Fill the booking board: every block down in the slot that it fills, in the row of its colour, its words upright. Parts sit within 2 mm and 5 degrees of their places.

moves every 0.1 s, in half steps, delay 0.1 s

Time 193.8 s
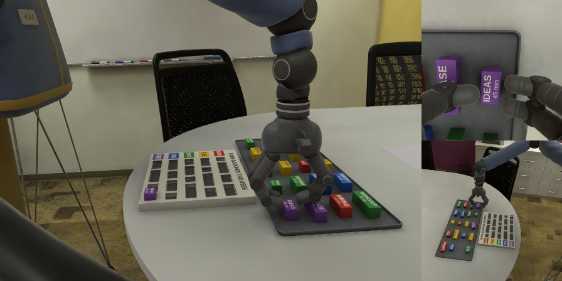C518 R535583408499600500400499499022t500477659i515521660m485521661e447450365

Rt500503500i500495500m500494500
Rt500499499i500499499m500499499
Rt500501498i500498498m500498498
hold
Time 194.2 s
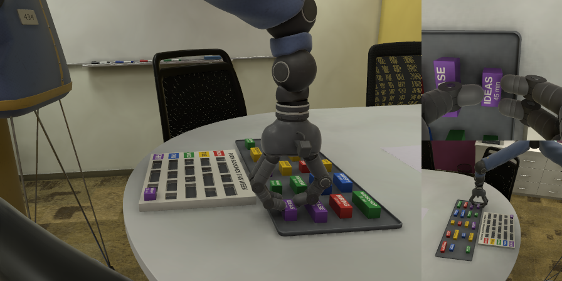C518 R535583408500600500400500499017t500479659i515519661m485519661e447450365

Rt500503499i500497499m500497499
hold
R497496504
R498484502i500498500
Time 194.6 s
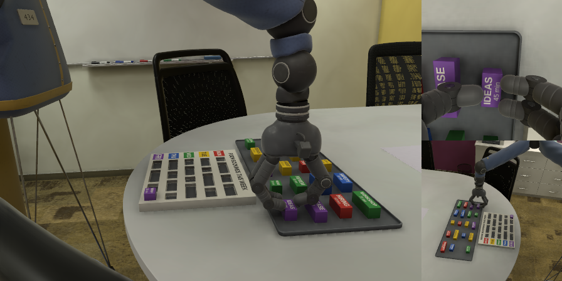C518 R535584408500600500400500499017t500479658i515518660m485518660e447450365

R495470503
R478448510
R456436519500500502500
R428446529502500502500e466476474
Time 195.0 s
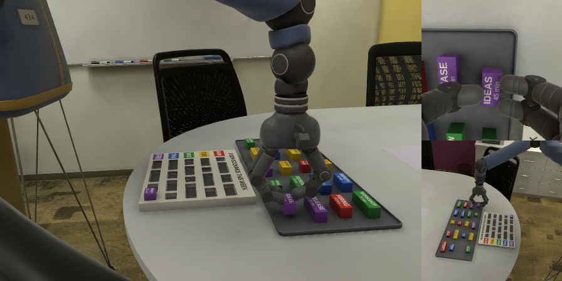C518 R534579409500600500400500499017t500479659i515518660m485518660e445448364

R406472539501498504500e464486472
R394490541503498507500e463498469
R395496543503498507500e466506472
R395498543503498507500e468508474
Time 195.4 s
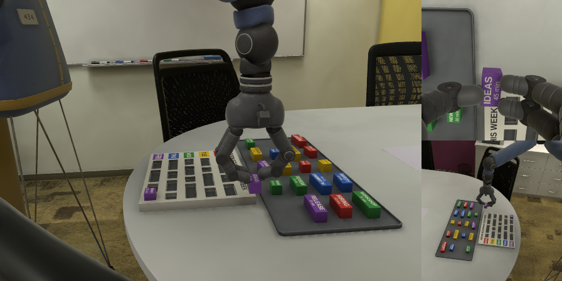C518 R516572416498600501400498498017t500479659i515518660m485518660e436444357

R393498545503496507500e468508474
R391498545503496509500e471508477
R391496543e475508482
R395498543503498507500e475510482
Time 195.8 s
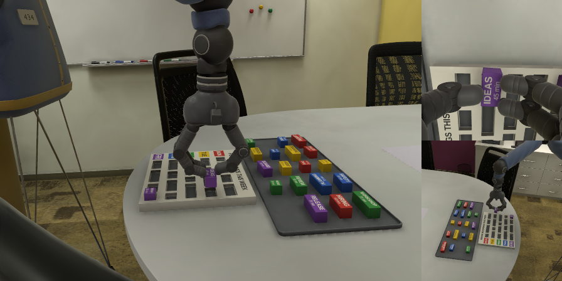C518 R494572425494600502400494496017t500479659i515518660m485518660e429444352

R395498545503498507500e477510482
R400498542503498507500e480510486
R409500537501498506500e488510490
R435508528e491514490
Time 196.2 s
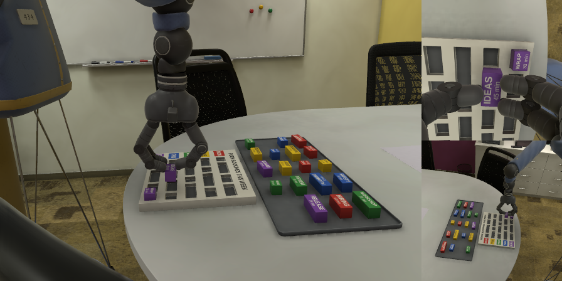C518 R473572434491600504401491494017t500479659i515518660m485518660e425445348

R465512516501500504500e497512495
R485510508
hold
hold
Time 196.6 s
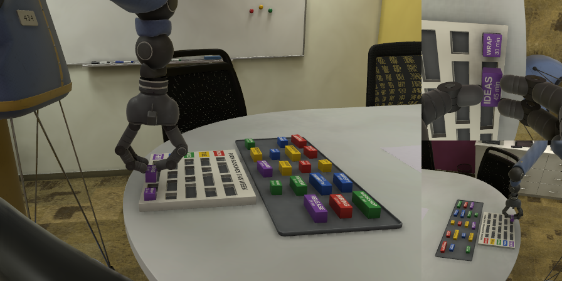C518 R463574437489599504401489494017t500479659i515518660m485518660e424447348

hold
R500510502501498504500
R500520502501496508500
R500520502
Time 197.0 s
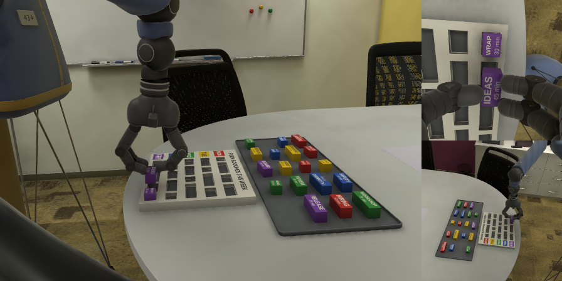C518 R463576437486599505401487493017t500479659i515518660m485518660e425448348

R500514502
R500508502
R498504502
R500504500
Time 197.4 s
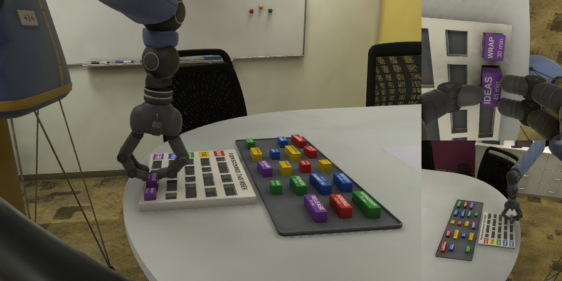C518 R463579437485599504401485492017t500479659i515518660m485518660e427450350

R500504498500500498500
R498504500497500493500
R495502503494500489500
R493504505492500485500
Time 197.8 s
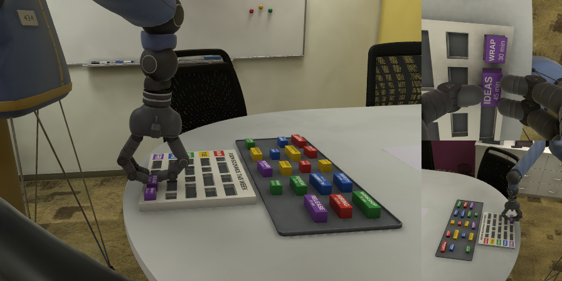C518 R464580437488599503401488492017t500479659i515518660m485518660e427450349

R493504505494500485500
hold
R498498502499500496500
hold
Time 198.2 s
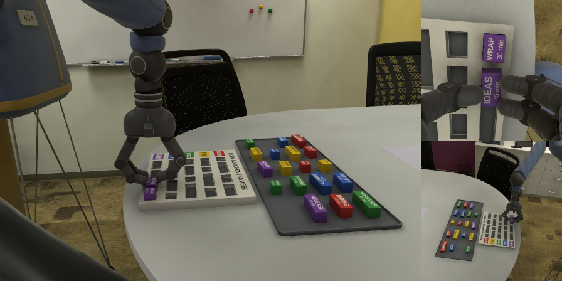C518 R463581437495600500400495492017t500479659i515518660m485518660e427451349

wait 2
R497498504t500501500i500499500m500499500
Rt500499500i500501500m500501500
R498496502t500498500i500503500m500502500
R500484500t500497500m500503500e496488499
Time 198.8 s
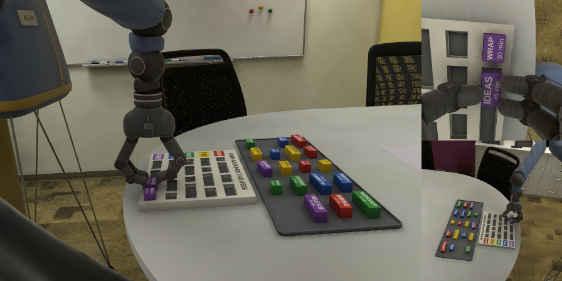C518 R463582438496600500400496492017t500479659i515518660m485518660e427451349

R506472499t500497500i500504500m500504500e494484499
R532468491t500497500i500504500m500504500e494484499
R562472482
R588480472500502500500
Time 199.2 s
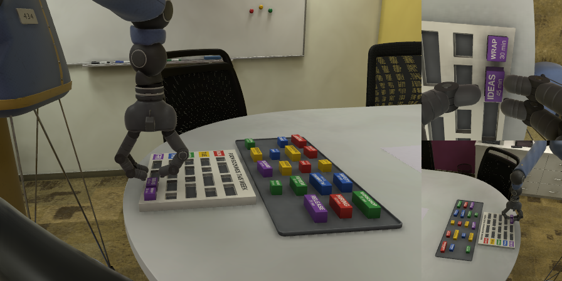C518 R467577436496600500400496492026t500475659i515523660m485523660e426447349

R599490468
R603496467498502498500e522496516
R603498469499502496500e527494521
R603496469499502496500e525496518
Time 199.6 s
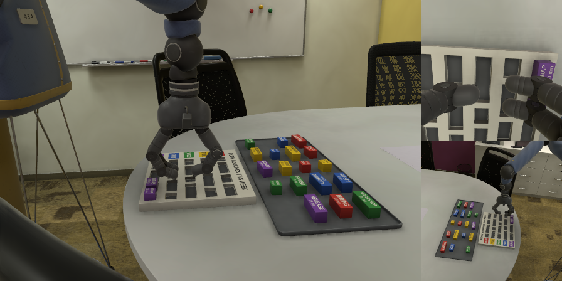C518 R486575430495600500400496493027t500475659i515524660m485524660e430447352

R603496467501502496500e527498521
R603498467499502496500
R601496468499502496500
R601498468499502496500
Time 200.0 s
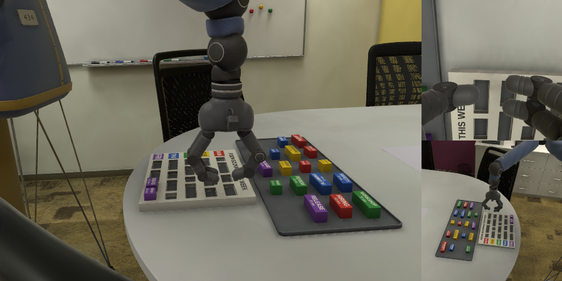C518 R510575421497600500400497495027t500475659i515524660m485524660e438446358

R603498467499504496500e543506536
R603498469e546504540
R601496468499502496500e546504542
R594498471
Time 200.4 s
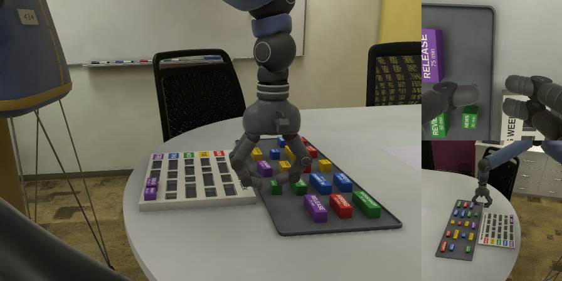C518 R532575414498600500400498497027t500475659i515524660m485524660e447446366

R586502474
R556510481
R528514491
R509510497
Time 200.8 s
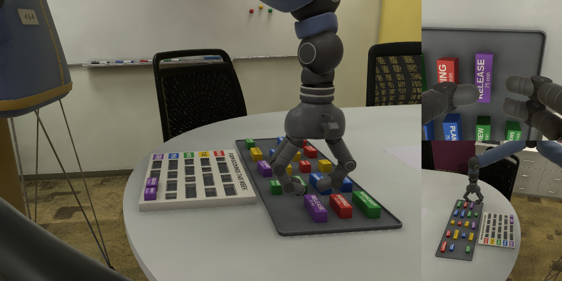C518 R547577409499600500400499497027t500475659i515524660m485524660e454448373

hold
R498498502500502498500
hold
R498496502
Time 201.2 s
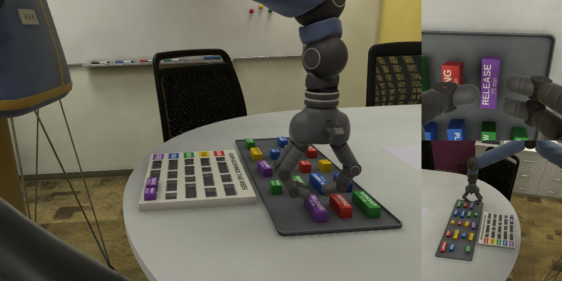C518 R548578408500600500400500498027t500475659i515524660m485524660e454449373

hold
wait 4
R499508504
R501518506500498500500
R499522506
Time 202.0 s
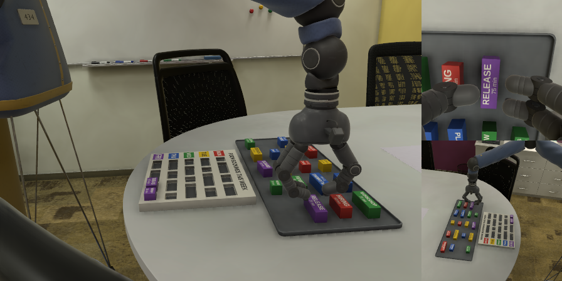C518 R548579408500600500400500498027t500475659i515524660m485524660e454449373

R499516504t500506500i500495500m500495500
R498510502t500507500
Ri500495500m500495500
R498500502t500503500i500495500m500495500
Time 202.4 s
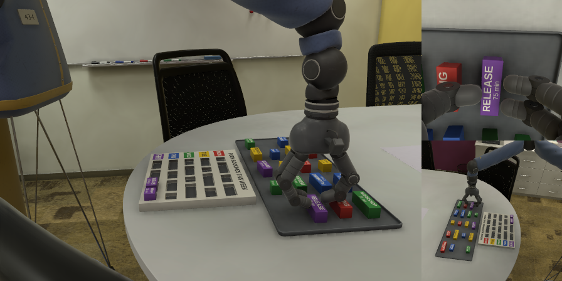C518 R549583409500600500400500497018t500480659i515520660m485520660e456452374

Rt500498499i500499499m500499499
Rt500500498i500499499m500499499
Rt500502498i500499499m500498499
Rt500502499i500498499m500498499
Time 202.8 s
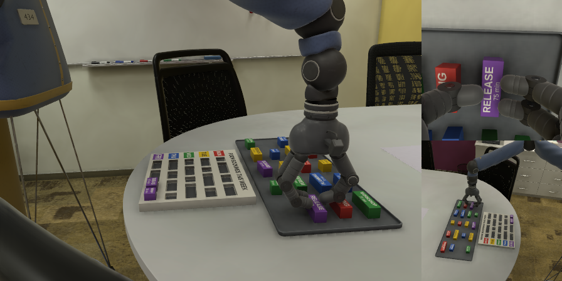C518 R549584409500600500400500497017t500479658i515519660m485518660e456452374

Rm500497499
R498496502
R498484502
R495468503
R482448511t500503499e491474494
R462438522
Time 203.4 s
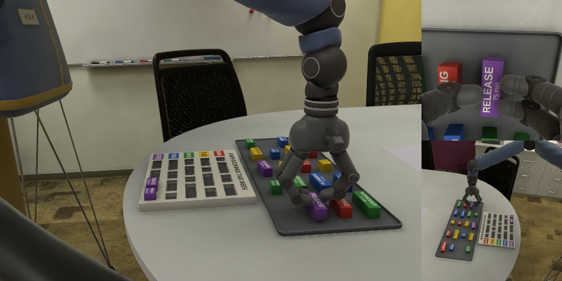C518 R548581409500600501400500497017t500479658i515518659m485518660e455451373

R433448535500500502500
R411472546499498504500
R402490550501498506500
R404496553e474496475
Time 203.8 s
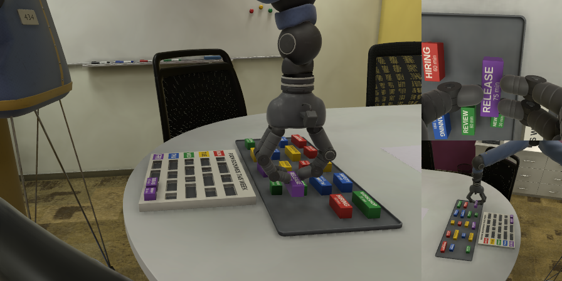C518 R536572415499600500400499496017t500479659i515518660m485518660e448445367

R402498554501500506500
R400496554501498506500
R400498554501498506500
R400498552501498506500e483506483
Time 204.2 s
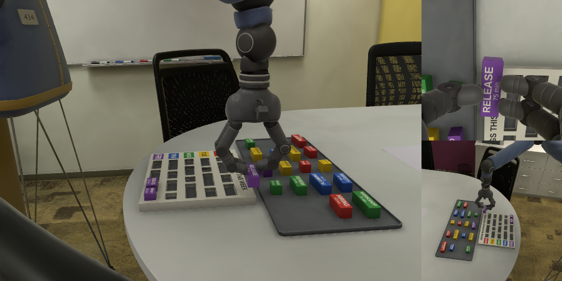C518 R516572427496600501400497496017t500479659i515518660m485518660e442444362

R400498554503498507500e486504487
R402498554503498507500e489506490
R402498554501500506500e493504493
R402498552501500506500e495504495
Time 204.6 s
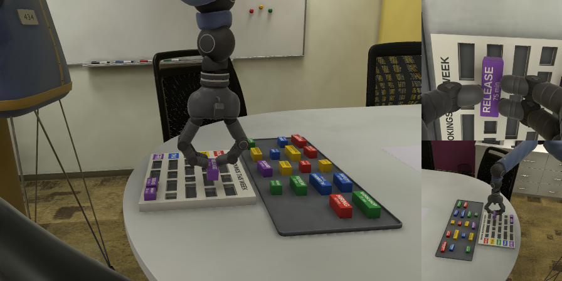C518 R495572437493600501400493494017t500479659i515518660m485518660e439444359

R402498552501498506500
R402496552
R409498550501498504500
R415500545e506508503
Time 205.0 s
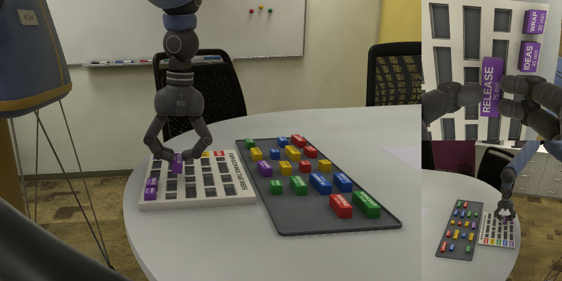C518 R473572450491600501401491493017t500479659i515518660m485518660e439445359

R440508532501500504500e506508501
R466512521e504510499
R486510510
hold
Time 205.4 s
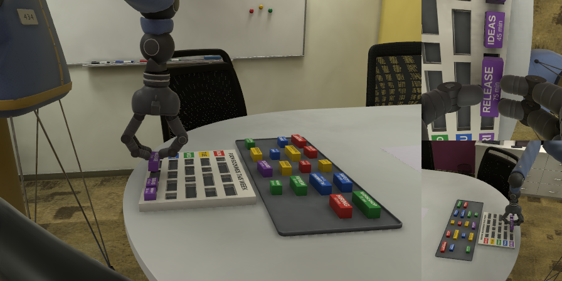C518 R462573455489599502401489493017t500479659i515518660m485518660e441446360

R498496502
hold
R498498502
R500510502
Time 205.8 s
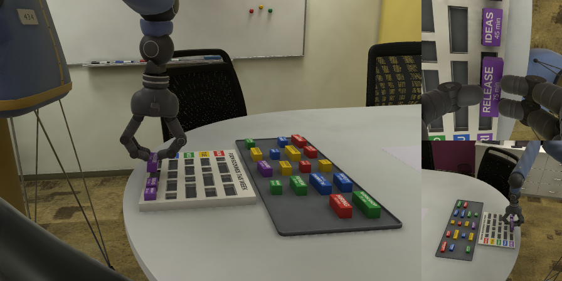C518 R462574455489599502401489493017t500479659i515518660m485518660e441446360

R500520500
R500520500
R500514502
R500508502
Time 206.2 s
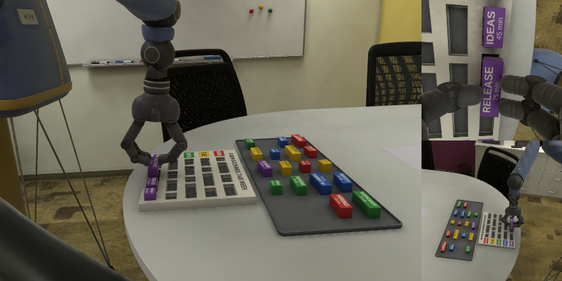C518 R462578455488599502401488493017t500479659i515518660m485518660e442449361

R498506502
R500504500
R500502500500500498500
R498502500499500494500
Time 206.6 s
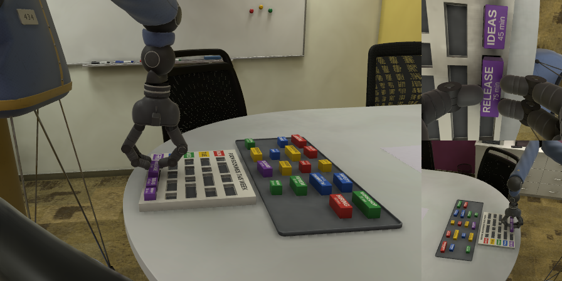C518 R462579455488599502401489493017t500479659i515518660m485518660e442450361

R493504503498500488500
R493504505496500485500
R493504505496498485500
hold
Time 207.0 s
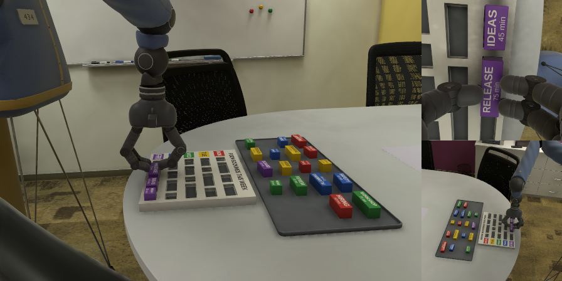C518 R462581455495600501400496493017t500479659i515518659m485518660e442451360

hold
hold
hold
Rt500504497i500498500
R498498502
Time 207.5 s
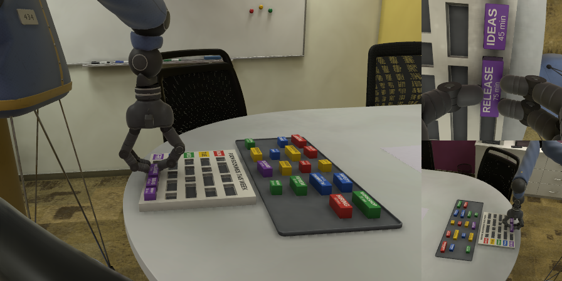C518 R462581455499600500400499492017t500479659i515518660m485518660e442451360

hold
hold
R500498502
hold
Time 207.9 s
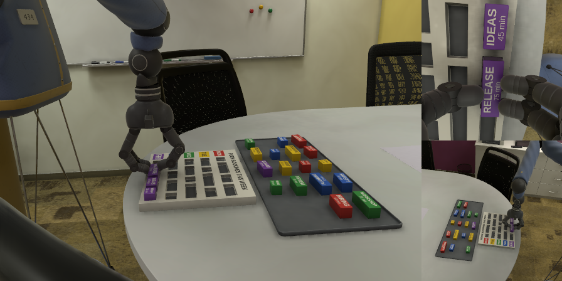C518 R462581455499600500400499492017t500480658i515519660m485519660e442451360

hold
R498498502t500501499i500499499m500498499
R498500502t500499500i500499500m500499500
Rt500498500i500502500m500502500
R500496502t500498500i500503500m500503500e496496497
R500484502t500498500e493486495
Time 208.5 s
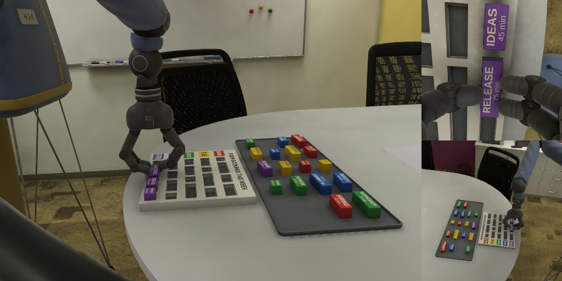C518 R462582455499600500400499492019t500478658i515519660m485519660e442451361

R508470503t500497500i500503500m500503500
R536468506i500503500m500503500
R571472512500498500500
R597482516t500499501e526488525
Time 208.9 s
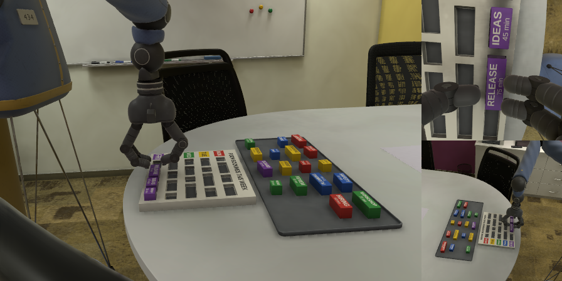C518 R465577456499600500400499492025t500476658i515523660m485522660e442448361

R607492516500496500500e534490536
R609498516e536498537
R609498516500496498500e538498541
R611496515501496496500
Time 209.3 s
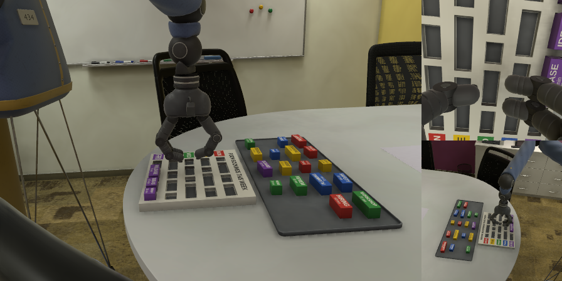C518 R487576458498600500401498490027t500475659i515524660m485524660e449446369

R611496517499496496500
R609498516498496498500
R609498516500496498500e540502549
R605498516500496498500e538504549
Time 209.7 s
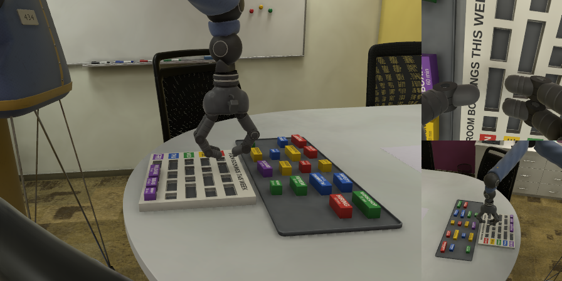C518 R510576461499600500401499487027t500475659i515524660m485524660e458445379

R593500514e536506549
R565508509e527514535
R534512506e515514519
R512510502e505510505
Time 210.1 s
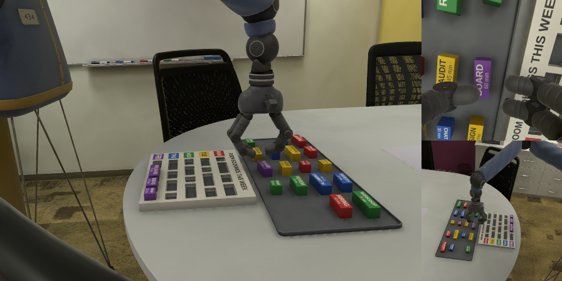C518 R531577463499600500401499485027t500475659i515524660m485524660e467447389

hold
hold
hold
R499510504
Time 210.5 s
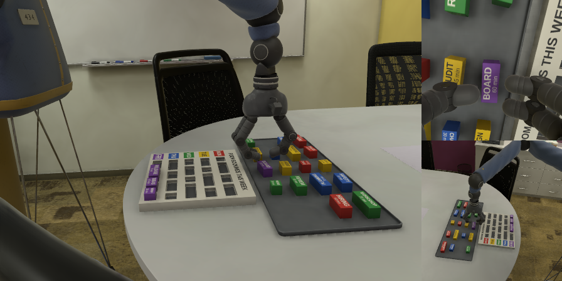C518 R532578463499600500401500485027t500475659i515524660m485524660e467447390

R499524506
R499526504500498500500
R498518502t500505500i500495500m500495500
R498508502t500506500
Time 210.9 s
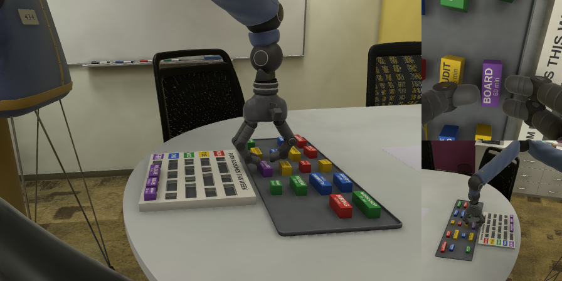C518 R532583464499600500401499484027t500475659i515524660m485524660e468450391

R498502502i500495500m500495500
R500500502t500503500i500495500m500495500
Rt500498500i500499500m500499500
Rt500500499i500498499m500498499
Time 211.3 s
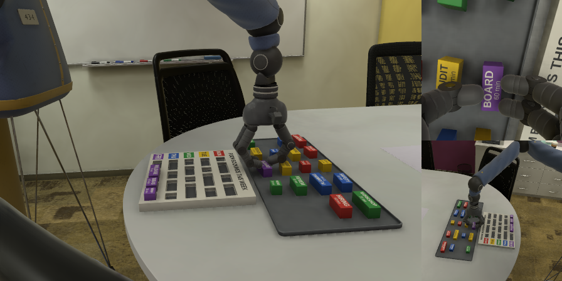C518 R532584464499600500401500484017t500479659i515519661m485519661e468450391

Rt500502498i500498498m500498498
hold
Rt500502499
R498496502
R498486502
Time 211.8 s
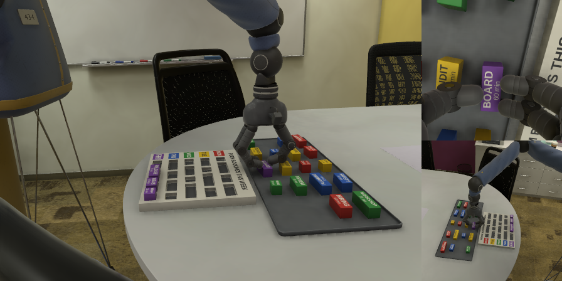C518 R532584464499600500401500484017t500479658i515519659m485518660e468450391

R496472501i500498500m500497500
R481450503t500502499
R460440508500502502500t500503499i500497500
R431452513499504504500i500497499m500497499e480476476
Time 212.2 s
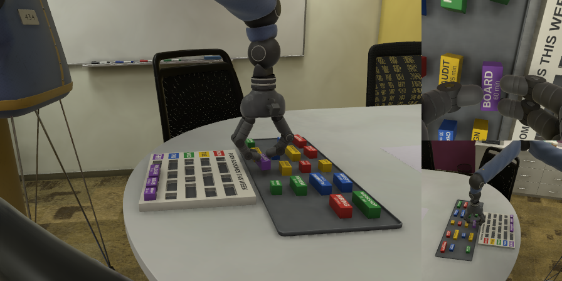C518 R528575464499600500401500485017t500479659i515518660m485518660e465446388

R408472515499504504500e478486472
R396490517501502506500e479498470
R396494517501504506500e480504472
R393498519501504508500e484508477
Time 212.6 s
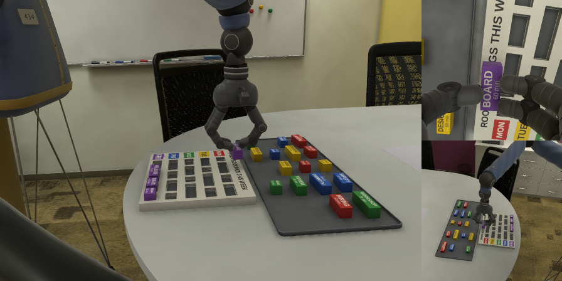C518 R508572468497600501401497488017t500479659i515518660m485518660e461444382

R393498519501504508500e485508479
R391498518503504509500e482508475
R394498517503504507500e483510479
R392498516501504506500e485510479
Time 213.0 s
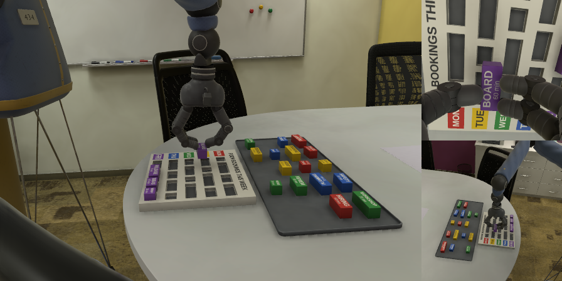C518 R486572471493600502401493491017t500479659i515518660m485518660e457444377

R394498517501504506500e489512484
R402500516501502506500e492512488
R412502516501502506500e494512489
R437506512
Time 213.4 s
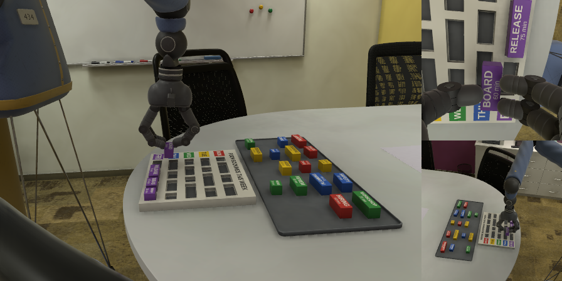C518 R467572474490600503401491492017t500479659i515518660m485518660e456445375

R464510506
R485508504
R495502503502500502500
hold
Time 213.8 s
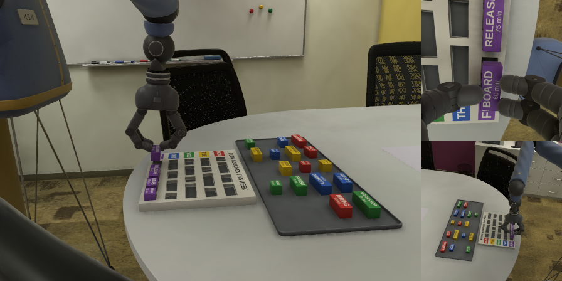C518 R461574475489599503401489493017t500479659i515518660m485518660e456448375

R498498502500500502500
R498498502
hold
R500498502
